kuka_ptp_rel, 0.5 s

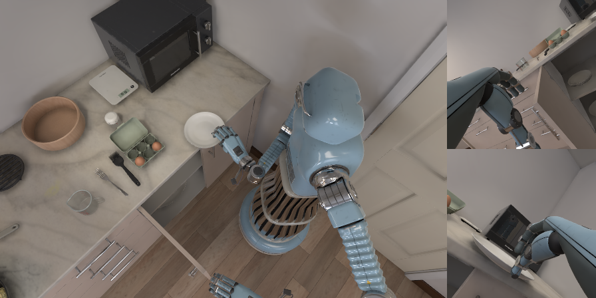R joints -2 10 -50 108 -89 -105 82, 368 -191 431, 39 -55 -74, 42 -61 67, 33, tips 16 65 127, 24 114 127, 6 115 127, -11 115 122, -27 118 106. L joints -36 76 -1 95 1 34 58, 350 422 412, 30 -17 -94, -81 47 -34, 108, tips 16 -23 126, 25 -155 127, 7 -155 127, -11 -156 122, -28 -155 104. Torso joints 488. Camera 386 434 1612, -3 -44 -90, -100 5 1

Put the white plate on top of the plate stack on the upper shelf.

R: PTP_REL {A1 3.39, A2 -0.74, A3 0.85, A4 -25.81, A5 -12.94, A6 -3.11, A7 18.16}
R: GRIP(18.4)
R: SET_thumb({thumb_x 0.1, thumb_y 6.9, thumb_z -0.9})
R: SET_index({index_x 0.0, index_y -7.8, index_z 0.1})
R: SET_middle({middle_x 0.0, middle_y -8.1, middle_z 0.1})
R: SET_ring({ring_x 0.0, ring_y -9.2, ring_z 0.1})
R: SET_little({little_x -0.1, little_y -9.5, little_z 0.0})
L: PTP_REL {A1 0.05, A2 -0.02, A3 -0.05, A4 -0.07, A5 -0.01, A6 0.04, A7 0.00}
